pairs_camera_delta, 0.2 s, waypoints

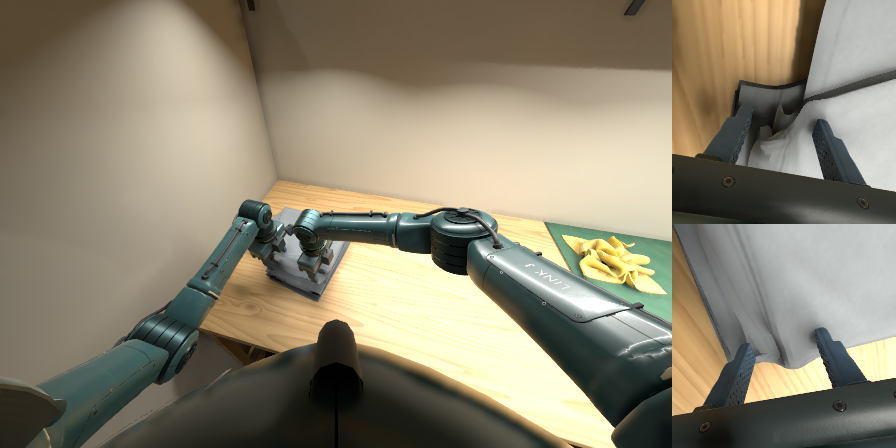R -48 133 674, 6 62 78, 40 -73 55, 60. L -185 105 711, 4 62 78, 41 -73 55, 60. Base. Head 0 45. Camera 1410, 0 -71 -71

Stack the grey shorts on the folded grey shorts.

R: position x=-1 y=+3 z=-2 rotation rx=-1.8 ry=-0.8 rz=+0.9 grip=+8 | L: position x=-2 y=+3 z=-2 rotation rx=-1.8 ry=-0.5 rz=+0.5 grip=+8 | head pan=+0.1 tilt=+0.0
